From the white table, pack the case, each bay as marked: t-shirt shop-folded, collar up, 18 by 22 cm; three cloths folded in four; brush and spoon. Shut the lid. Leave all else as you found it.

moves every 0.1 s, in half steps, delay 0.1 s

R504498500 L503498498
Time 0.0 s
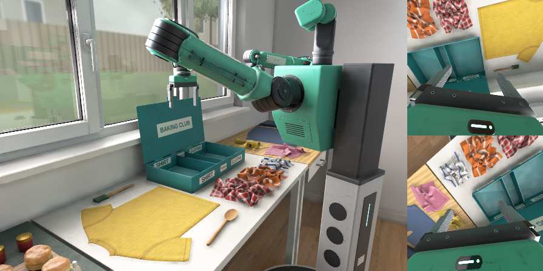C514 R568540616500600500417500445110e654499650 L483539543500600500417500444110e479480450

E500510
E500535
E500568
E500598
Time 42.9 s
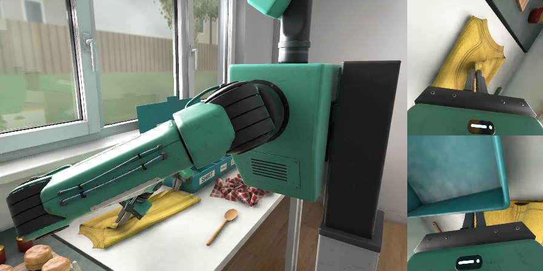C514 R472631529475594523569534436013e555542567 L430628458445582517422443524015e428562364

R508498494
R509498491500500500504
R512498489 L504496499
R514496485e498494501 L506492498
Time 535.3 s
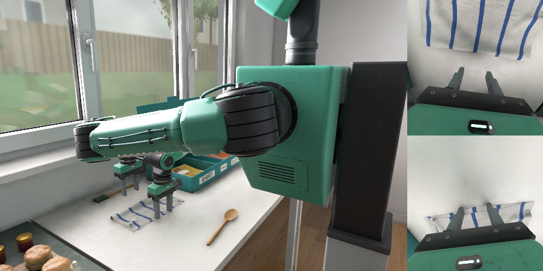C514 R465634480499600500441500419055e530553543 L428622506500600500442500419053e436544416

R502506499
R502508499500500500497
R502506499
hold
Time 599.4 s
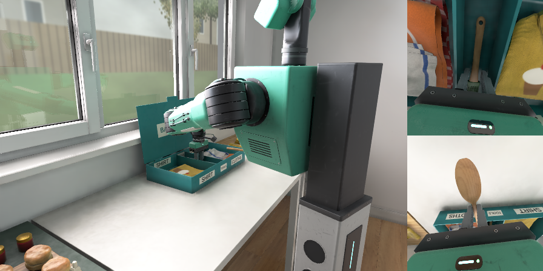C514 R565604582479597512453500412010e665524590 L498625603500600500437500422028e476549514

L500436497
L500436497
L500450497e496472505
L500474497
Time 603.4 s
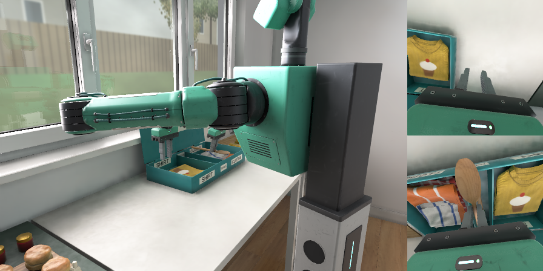C514 R514607595480597513445500417010e615528601 L464589513500600500442500419028e419530432

R473504510502502501500 L489496450
R476504509 L490498456
R479504509 L491496459
R481504509 L493496462
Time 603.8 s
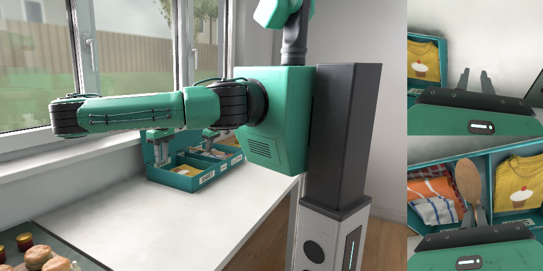C514 R508608598480597514444500417010e609529600 L461588503500600500442500419028e419530421

R481504509e475502497 L493498465
R481502509e475500497 L494498468
R484502508500502500500 L494498468
L497498480
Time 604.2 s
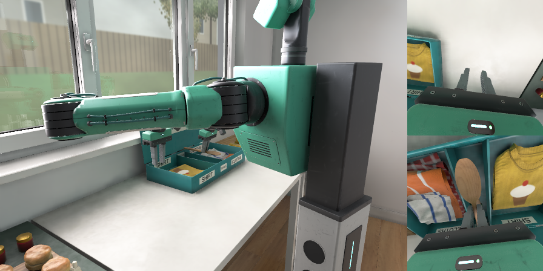C514 R504609600480597514443500418010e605530599 L459589496500600500442500419028e420529412

R500498500
hold
hold
hold
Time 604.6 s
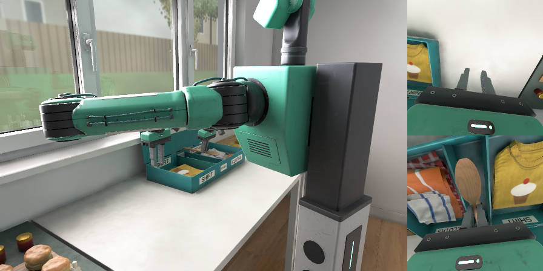C514 R504609600480597514443500418010e605530599 L459588495500600500442500419028e420529412

hold
L504498498
R504498501 L506498499
L504498501
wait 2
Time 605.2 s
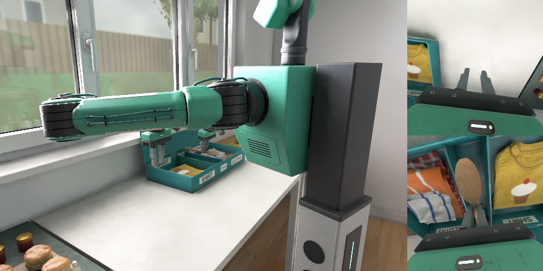C514 R504609600480597514443500418010e605530599 L460588496500600500442500419028e420529412

hold
R502504497
R504512498
R504520498
R501524498
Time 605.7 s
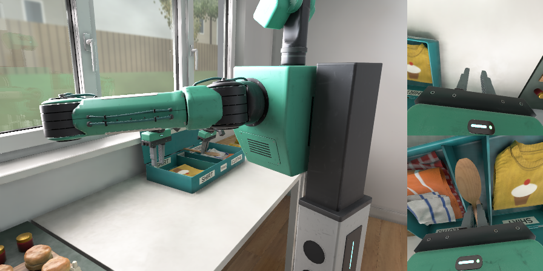C514 R504611600480597514443500418010e605531599 L460588496500600500442500419028e420529412

R501530498
R504536498
R504538498
R503536500e488516496
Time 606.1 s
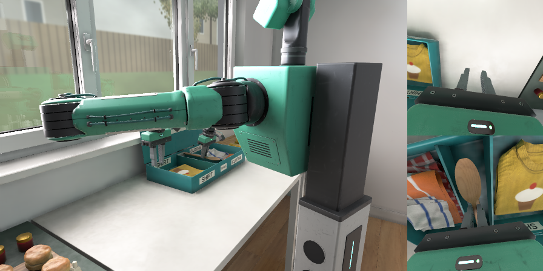C514 R504619600480597514443500418010e604536599 L460588496500600500442500419028e420529412

R503532500
R501524498
R501520498
R503514500
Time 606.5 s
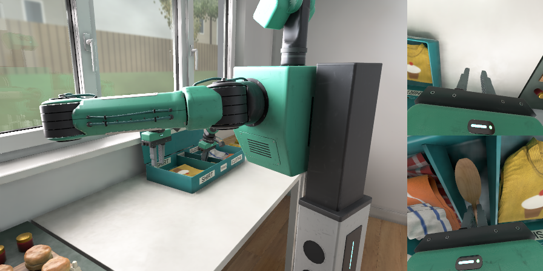C514 R504626600480597514443500418010e602539598 L460588496500600500442500419028e420529412

R503508500
hold
hold
hold
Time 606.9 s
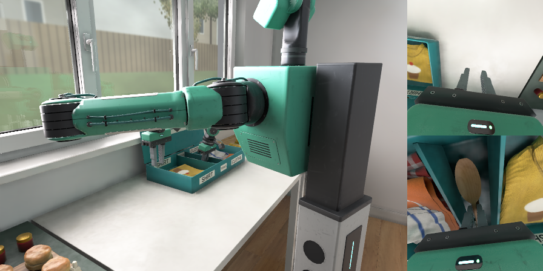C514 R504628600480597514443500418010e602539598 L460588496500600500442500419028e420529412

hold
R503500500
R503502500
R503504500
R501504498
R501504498
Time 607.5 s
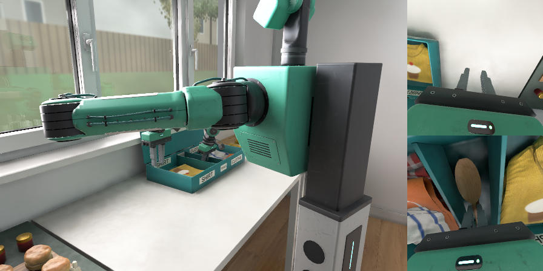C514 R504629600480597514443500418010e602540598 L460588496500600500442500419028e420529412

R503504500
R503504500
R503504500
R503498500
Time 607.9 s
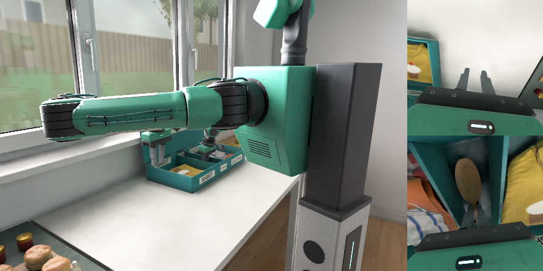C514 R504630600480597514443500418010e602541598 L460588496500600500442500419028e420529412

R503498500500500500500
hold
hold
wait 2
R501498498500500500510
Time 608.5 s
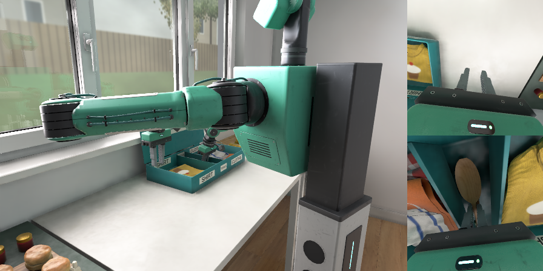C514 R504630600480597514443500418010e602541598 L460588496500600500442500419028e420529412

hold
hold
hold
hold
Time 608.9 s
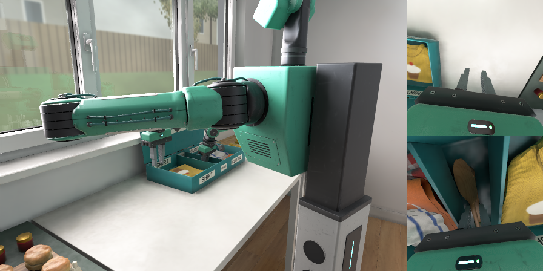C514 R504630600480597514443500418020e602541598 L460588496500600500442500419028e420529412

R504490498
R505480496
R508468496
R509458494
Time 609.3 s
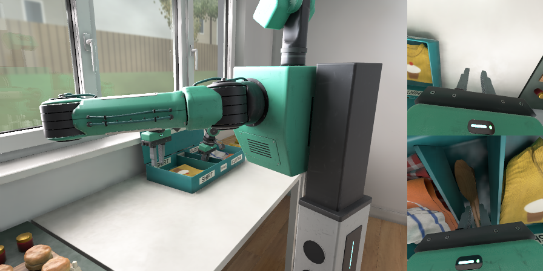C514 R505626599480597514443500418020e603539598 L460588496500600500442500419028e420529412

R509448494
R510436493
R514426491e520460507
R515422489500500500520e518458506
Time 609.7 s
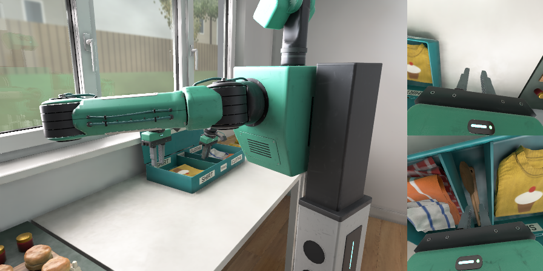C514 R507613598480597514443500418020e607532600 L460588496500600500442500419028e420529412

R513420492e516458505
R509420494498500499530e510462503
R505430496e508468503
R504444498e504476501
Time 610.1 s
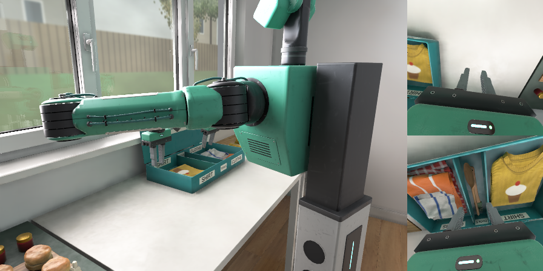C514 R509596597480597514443500418055e611523600 L460588496500600500442500419028e420529412

R503466500500500500500e500488500
R500484500e496492499
hold
hold
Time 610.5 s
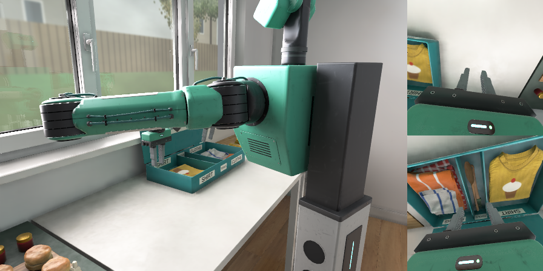C514 R509592597480597514443500418055e611521600 L460589496500600500442500419028e420529412

R499486502502500501503
R496476502500500503506
R493470502500500503500
R494470505502500501504
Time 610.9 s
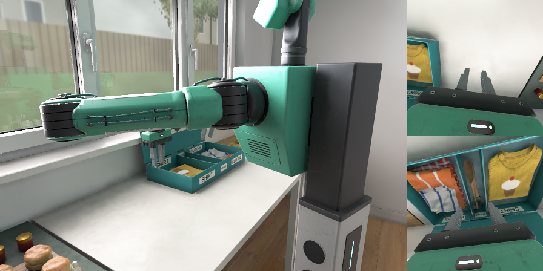C514 R508588597479597514443500418061e611520600 L460588496500600500442500419028e420529412

R491466506503500502500
R488464506502500504505
R487460508502500504500
R487456508503500502506
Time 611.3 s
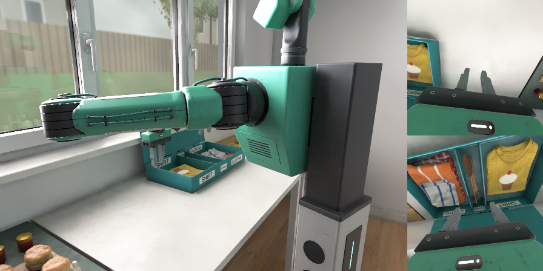C514 R505582599477596516443500418070e610517600 L460588496500600500442500419028e420529412

R483450510503500502500e485476497
R479446512502500504507e484472495
R475442514504500505500
R475440514504500505508
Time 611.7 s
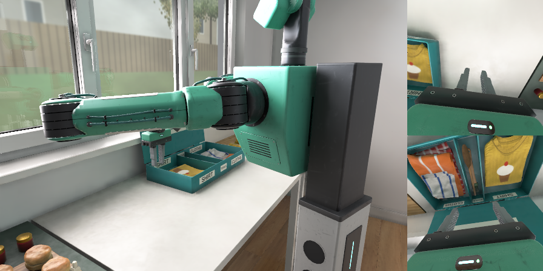C514 R500569602474595518443500418083e607511599 L460588496500600500442500419028e420529412

R473438517504500505500
R471436519504500505505
R469432519504500505500
R466426522504500505505
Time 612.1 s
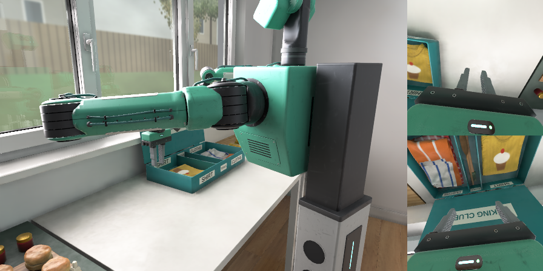C514 R493556606471594520443500418096e603506598 L460588496500600500442500419028e420529412

R463424523504500505500e465468487
R465428521504500505504e463468486
R463436523504500505500e459474485
R462446524504500505504
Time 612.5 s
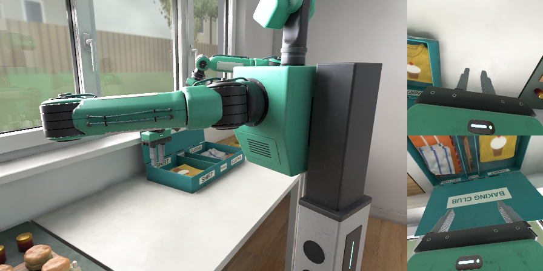C514 R484540611468592522443500418105e595500595 L460588496500600500442500419028e420529412

R464460526504500505500
R465474524504500505500
R466486522
R469492522
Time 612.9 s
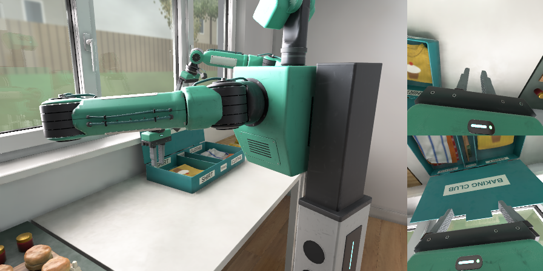C514 R476534616466591524443500418109e587498592 L460588496500600500442500419028e420529412

R470496520503500502500
R470498520502500504500
R475498521
R477496518
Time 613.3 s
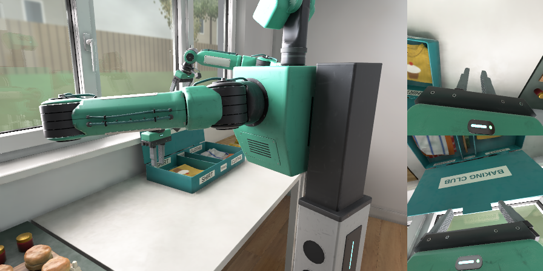C514 R469534621464590524443500418109e579500589 L460588496500600500442500419028e420529412

R478496516
R481498513
R490498507
hold
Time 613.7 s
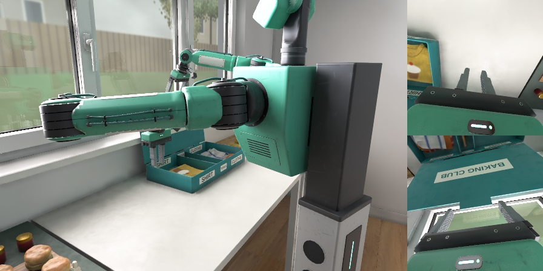C514 R464534624464590524443500418109e573500587 L459588495500600500442500419028e420529412

hold
hold
hold
hold
R501502498
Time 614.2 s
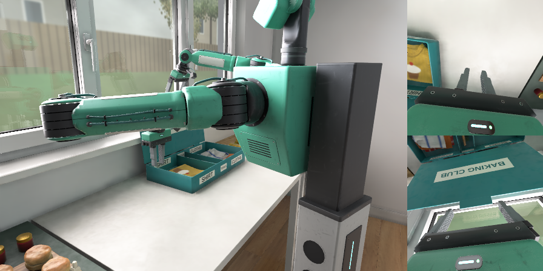C514 R464534624464590525443500418109e573500587 L460588496500600500442500419028e420529412

R500506500
R498510503
R498512503500500503500
R498516503
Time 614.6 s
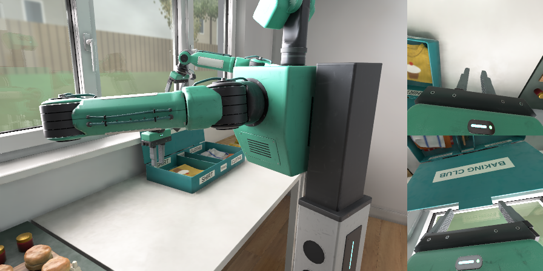C514 R463536625464590525443500418109e573502587 L460588496500600500442500419028e420529412

R498516506e486506495
R496516505
R496512502
R499510502
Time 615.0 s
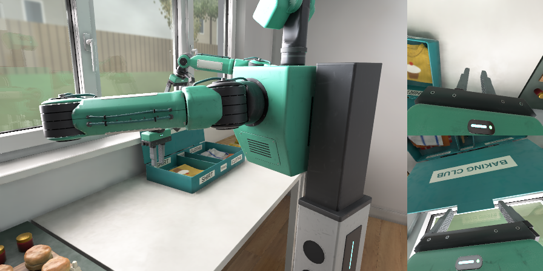C514 R461540626463590525443500418109e571503586 L460588496500600500442500419028e420529412

R500506503
R502504501
hold
hold
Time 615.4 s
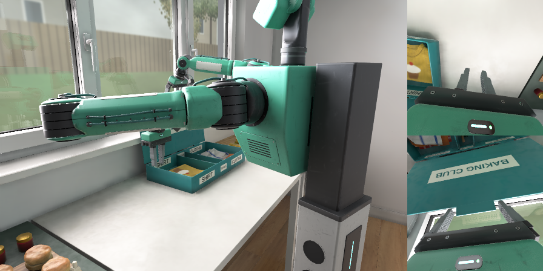C514 R461542626463590525443500418109e571504586 L460588496500600500442500419028e420529412

R504498498500500500491
hold
hold
hold
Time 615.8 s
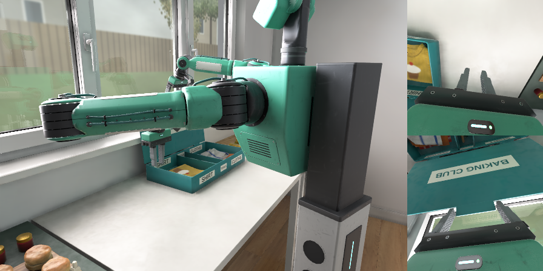C514 R461542626463590525443500418100e571504586 L460588496500600500442500419028e420529412

R504498498500500500493
hold
R504496498502500501489
hold
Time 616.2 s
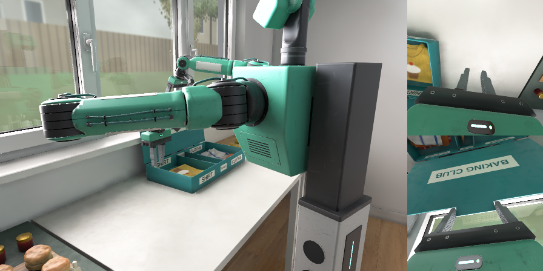C514 R461542626463590525443500418090e571504586 L460588496500600500442500419028e420529412

hold
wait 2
R503498500500500500490
hold
hold
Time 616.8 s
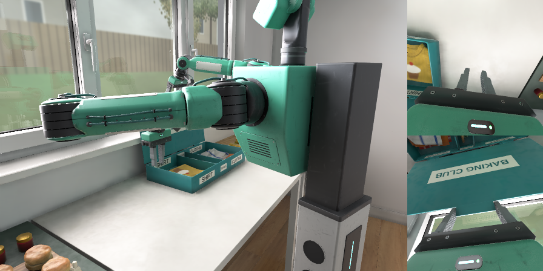C514 R461542626463590525443500418090e571504586 L460588495500600500442500419028e420529412

R512496494
R520494490502500501500
R527494483
R531494481
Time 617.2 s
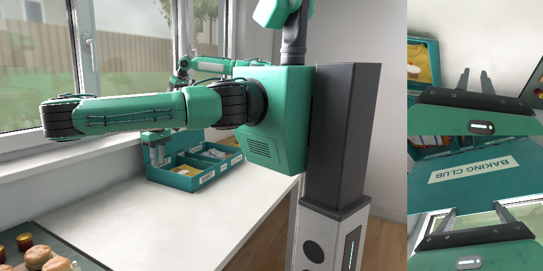C514 R463541624462589526443500418090e575503588 L460588496500600500442500419028e420529412

R537496477500500500500
R539496474
R544498470500500500500e541492515
R548500468500500500500
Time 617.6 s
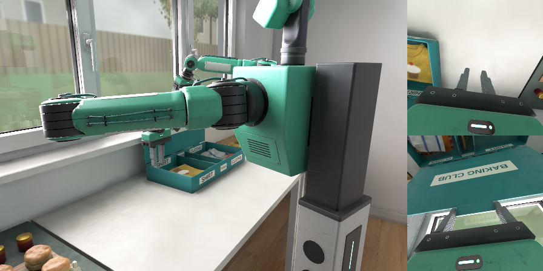C514 R471541619461588527443500418090e585502592 L460588496500600500442500419028e420529412

R550502465500500500500
R552504466500500500500
R550508465500500500500
R548510468500500500500
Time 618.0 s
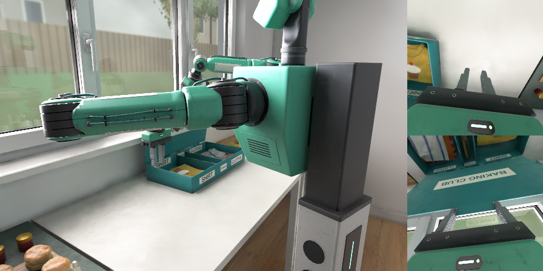C514 R481542612459587528443500418090e597502596 L460588496500600500442500419028e420529412

R544510470500500500500e537498507
R539510474500500500500
R531508478
R527508480
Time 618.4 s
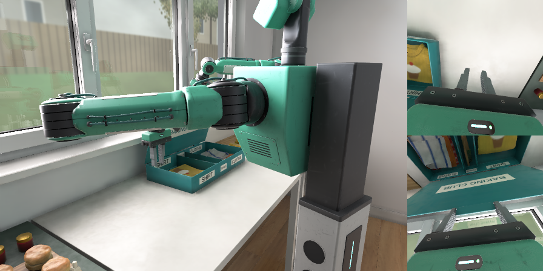C514 R489545607458586529443500418090e606502598 L460588496500600500442500419028e420529412

R525506483500500500500
R521506485
hold
hold
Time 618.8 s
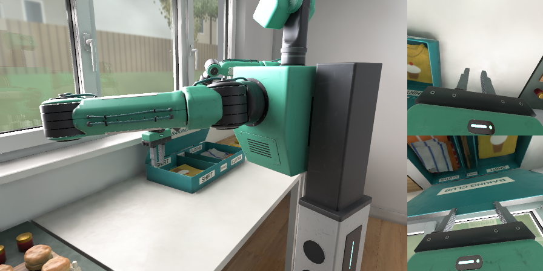C514 R493546604457585530443500418090e609503598 L460588496500600500442500419028e420529412

hold
R510502493
R517506487
R522508484500500500500
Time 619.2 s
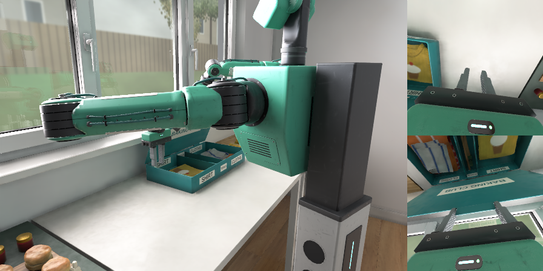C514 R494547603457585530443500418090e611503598 L460588496500600500442500419028e420529412

R525510483
R527514480
R531518478500500500500e519504501
R536522474e526504502
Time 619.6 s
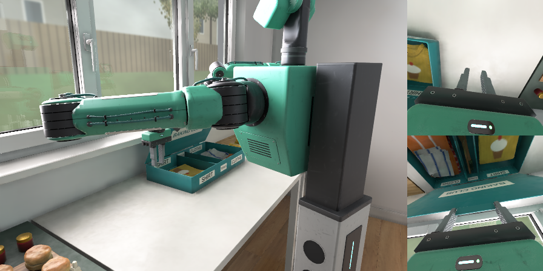C514 R499550600456584530443500418090e616504599 L460588496500600500442500419028e420529412

R538526471500500500500
R540530472500500500500
R541534471502500501500
R540536470
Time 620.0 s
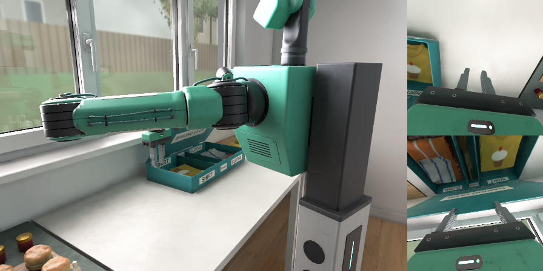C514 R508557594455583531443500418090e623507600 L460588496500600500442500419028e420529412

R538538471502500501500
R534536473
R532536476502500501500
R528534478e513514499
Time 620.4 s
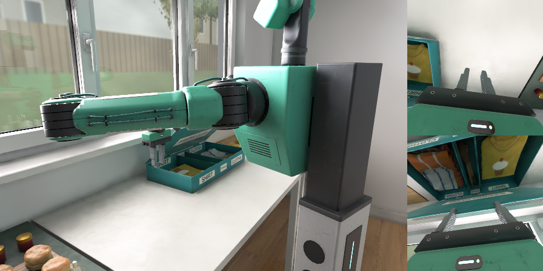C514 R515565589453582532443500418090e629512600 L460588496500600500442500419028e420529412

R524530481500500500500e514512501
R519524484e507514500
R518522486500500500500e506510499
R515520486e503512500
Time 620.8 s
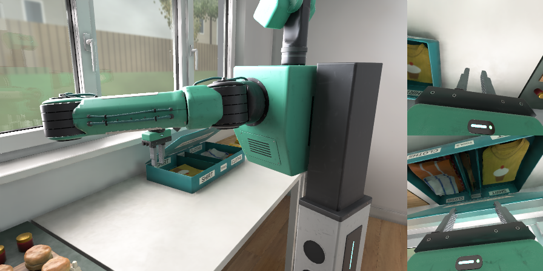C514 R519572586452581533443500418090e633515600 L460588496500600500442500419028e420529412

R513516489e503508500
R508508493e502504501
R504500495
hold
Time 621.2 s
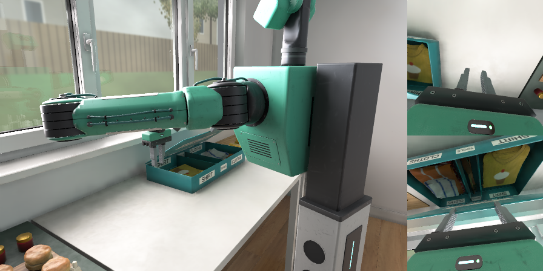C514 R521574585452581533443500418090e634516600 L460588496500600500442500419028e420529412

hold
R505504494500500500500
R509512491
R511518488
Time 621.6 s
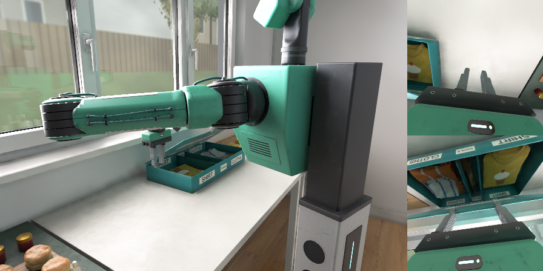C514 R521576585451580534443500418090e634518600 L460588496500600500442500419028e420529412

R511520488
R513524489500500500500
R514528488
R515534486500500500500
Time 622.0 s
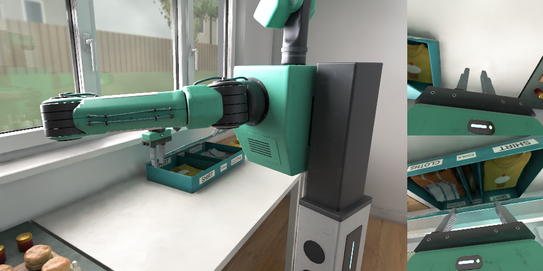C514 R524581583450580534443500418090e636521599 L460588496500600500442500419028e420529412

R516538485500500500500
R516544485502500501500e503520500
R516546485
R515548486500500500500
